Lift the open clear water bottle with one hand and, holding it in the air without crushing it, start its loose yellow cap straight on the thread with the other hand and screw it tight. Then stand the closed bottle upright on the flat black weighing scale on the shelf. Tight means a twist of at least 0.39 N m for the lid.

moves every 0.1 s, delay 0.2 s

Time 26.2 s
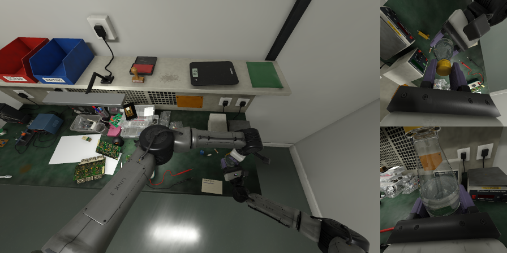C560 R554678304479500598598500521056e622635221 L555652299500600500426500432030e475593289 E500560

L500501500501552500500e502492502
L501501500501545500500
L500501500500537500500
L500501500500529500500
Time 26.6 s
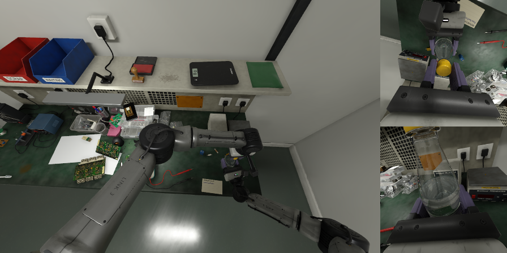C560 R554678304479501598598500521056e622635221 L555652299500600500400500503030e475591290 E500560

L500501500500522500500
L501501500500512500500
L500501499500505500500
hold
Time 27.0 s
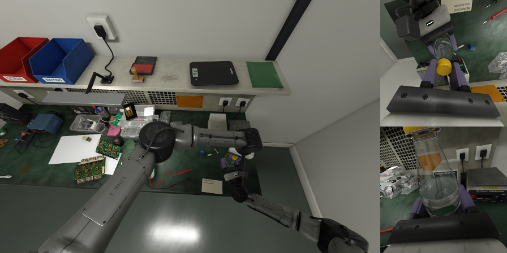C560 R554678304480500598598499520057e622635221 L555652299500600500410500544031e475590290 E500560

hold
L500501500500502500522
hold
hold
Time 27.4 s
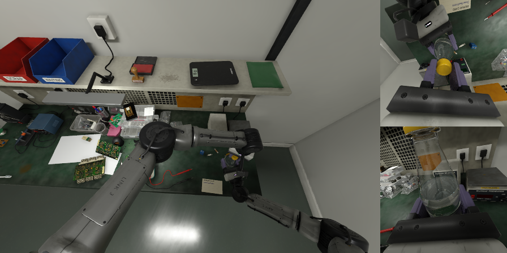C560 R554678303480500598598499520057e622635221 L555652299500600500411500547030e475590290 E500560

L500501500500501500500
hold
hold
L500499500
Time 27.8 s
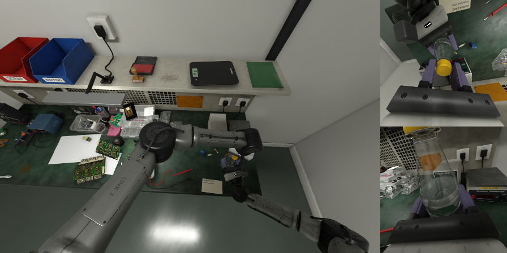C560 R554678304479500598598500521057e622635221 L555653299500600500412500547039e475590290 E500560

hold
L500498500
L500489500
L498478499
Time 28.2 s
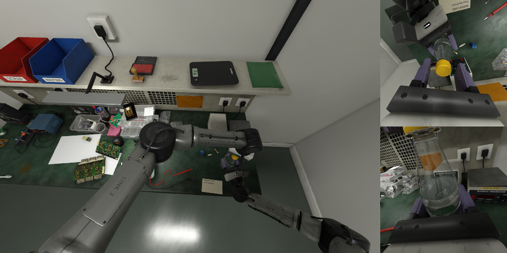C560 R554678304479500598598500521057e623635221 L555652299500600500412500548053e475590290 E500560

L489469496500500499500
L477467492499500498500e470479514
L464474495e461484514
L457486499500499500500e456489512
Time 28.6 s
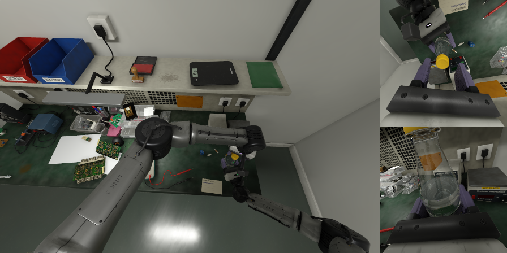C560 R554678304479500598598500521057e622635221 L553644298501600500412501548053e472586292 E500560

L454502504500498502500
R500498501 L454514507500497503500
R498488505 L455520509499496502500
R496476510501499501500 L456522509499496501500
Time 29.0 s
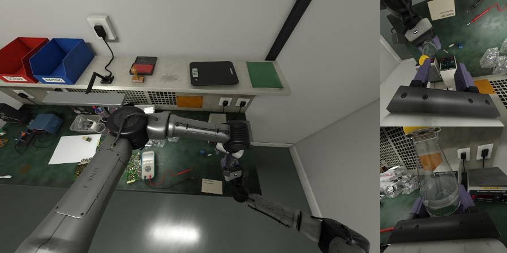C560 R554678304479500598598500521057e623635221 L536638297502600500412501547053e455580297 E500560

R493463515501497501500 L456523509500496500500
R491454518500496500500 L457523508500496499500
R491450519500496500500e510484515 L458523508500496499500
R491449518501496500500e509483517 L459523508501496500500
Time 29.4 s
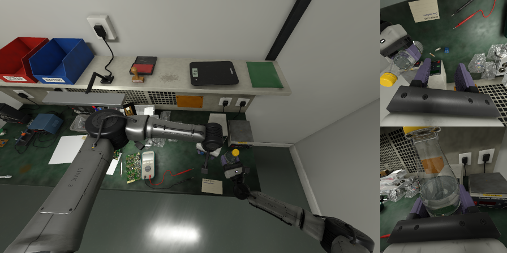C560 R552669307477500597597501523057e625633223 L517647300500600500409500541053e437585297 E500560

R491449518501496500500e508483518 L466520506501496500500
R491450519500497500500e506484520 L475516504500497500500
R491450519500497500500e505484521 L487508502
R491450518500497500500e504483522 L496502501
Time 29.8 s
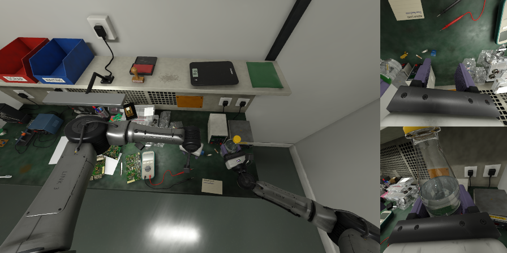C560 R548648315471500596596500529057e629626230 L500657303501600501407501536053e421589294 E500560

R492449517e503482524
R491449516501499500500e501482525
R490449514501499500500e499481525
R490449512e498480525
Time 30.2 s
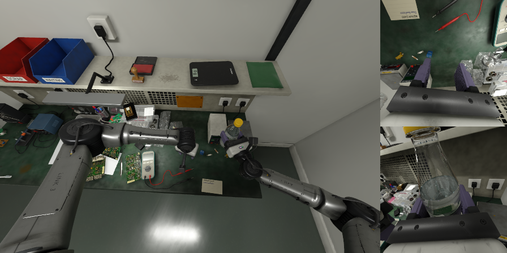C560 R544627323468500595595501532057e630619239 L497659304501600500406501535053e418590293 E500560

R491448511
R491448511
R491448511
R491447511500499501500
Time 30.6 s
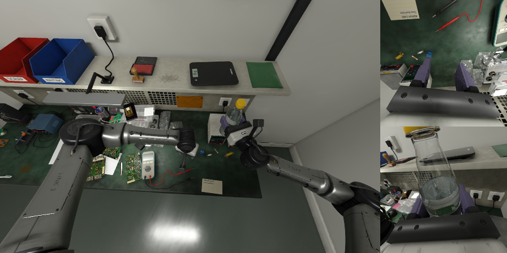C560 R540605328467500594594500533057e629610250 L497659304501600500406501535053e419590293 E500560

R492448513
R494449516501500500500
R494452521501502500500
R494454527500503500500
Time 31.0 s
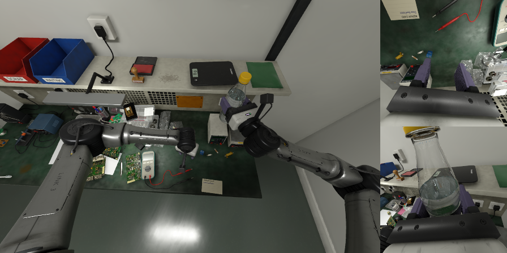C560 R536583333466500594594501534057e627600262 L497659304501600500406501535053e419590293 E500560

R495461536500504500500
R496470543500505500500
R496482548500506500500
R496491551500507500500
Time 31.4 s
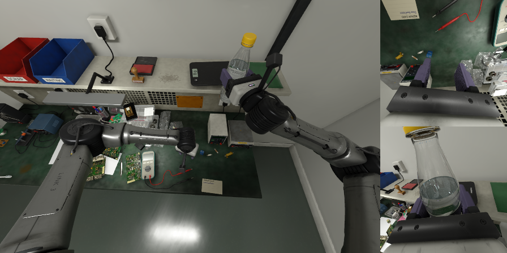C560 R534564345470500595595501530057e620590273 L497659304501600500406501535053e419590293 E500560

R497500552501507500500
R497506552501506500500
R498512552500506500500
R499515550500505500500
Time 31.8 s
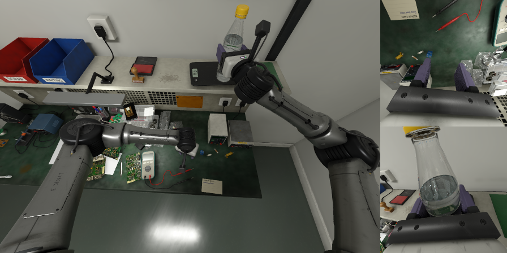C560 R532559366479500598598501521057e609586283 L497659304501600500406501535053e419590293 E500560

R500516541500504500500
R501514530500503500500
R500515516
R500516506
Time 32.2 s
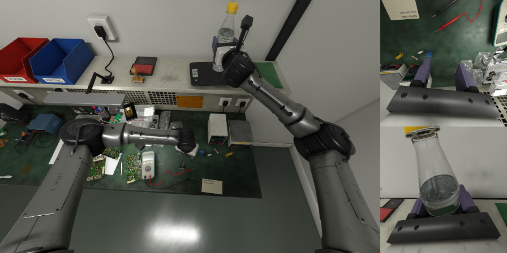C560 R531565387486499599599501514057e597587289 L497659304501600500406501535053e419590293 E500560

R501515500
R501511500
R501506500
R500504500
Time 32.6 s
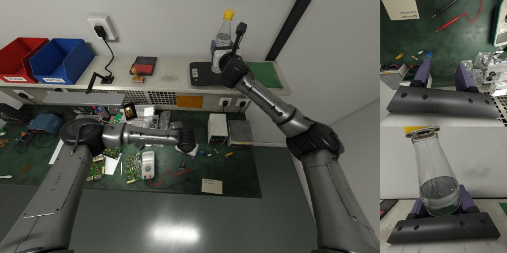C560 R531571391487500599599501513057e594590290 L497659304501600500406501535053e419590293 E500560

hold
hold
R500500501500500500537
hold
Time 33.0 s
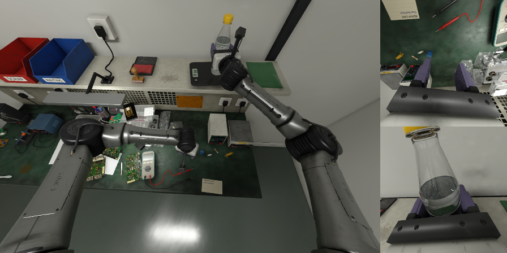C560 R531573391487499599599501513057e594591289 L497659304501600500406501535053e419590293 E500560

hold
hold
hold
hold
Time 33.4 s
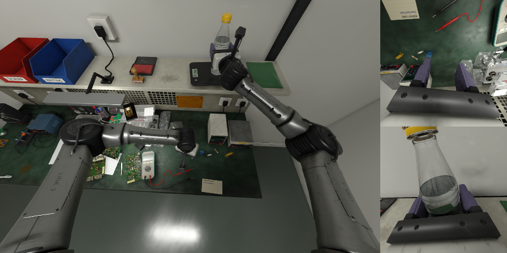C560 R531573391487499599599501513068e594591289 L497659304501600500406501535053e419590293 E500560

hold
hold
R500501498
R501500489
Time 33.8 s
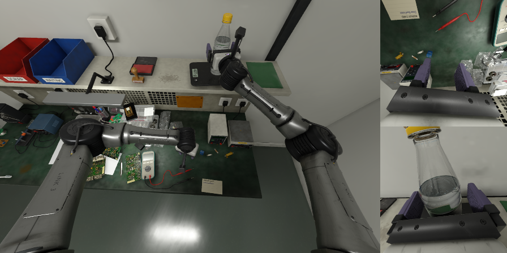C560 R531573391487499599599501513094e594591289 L497659304501600500406501535053e419590293 E500560

R503499478
R505495466
R506491458
R505485456
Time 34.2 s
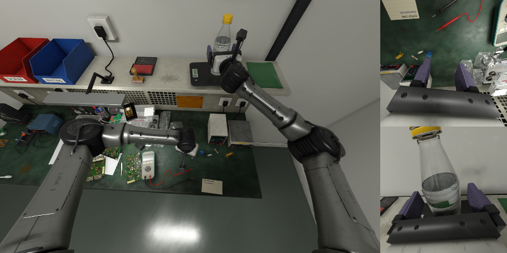C560 R532573386487499599599501513094e597592287 L497659304501600500406501535053e419590293 E500560

R505481459
R504479468
R503482478
R501489489
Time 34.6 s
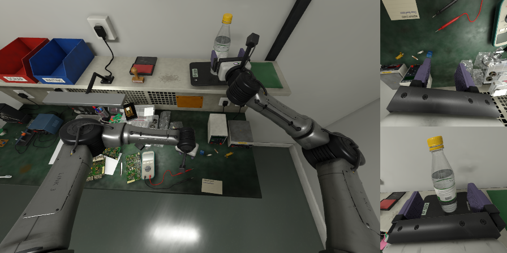C560 R534567368487499599599501513094e607592282 L497659304501600500406501535053e419590293 E500560

hold
hold
hold
hold
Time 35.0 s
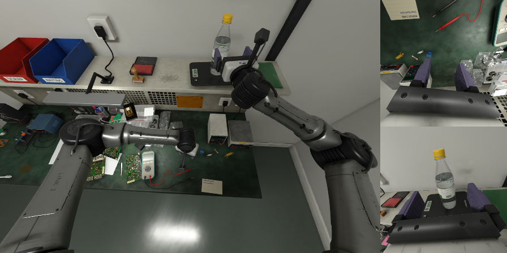C560 R535562362487499599599501513094e610589281 L497659304501600500406501535053e419590293 E500560

hold
hold
hold
hold
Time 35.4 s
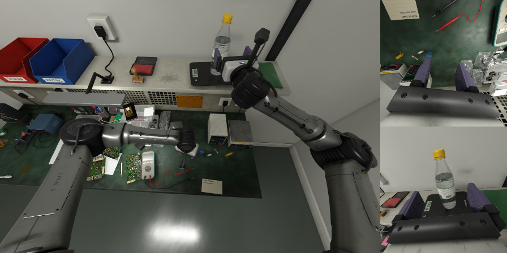C560 R535562362487499599599501513094e610589281 L497659304501600500406501535053e419590293 E500560

hold
hold
hold
hold
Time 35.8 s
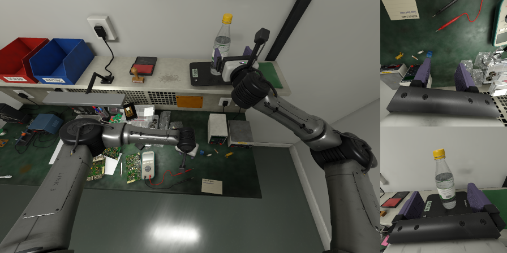C560 R535562362487499599599501513094e610589281 L497659304501600500406501535053e419590293 E500560

done
